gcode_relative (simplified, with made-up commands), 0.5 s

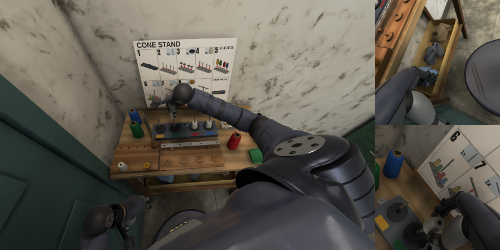R 551 -236 145, 0 0 -100, 99 -14 0, 23, tips 15 27 124, 24 66 125, 6 65 125, -10 43 56, -22 42 51. L 267 97 -22, -13 25 -96, -34 90 28, 96, tips 15 12 123, 21 -106 124, 4 -106 125, -13 -107 122, -28 -104 102. Base. Head -33 52. Camera 113 -40 660, 52 -33 -79, -54 -84 0

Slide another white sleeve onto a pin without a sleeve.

T1 G91 G1 X-1.2 Y-1.3 Z-11.9 A0.0 B0.0 C0.0 S8.6
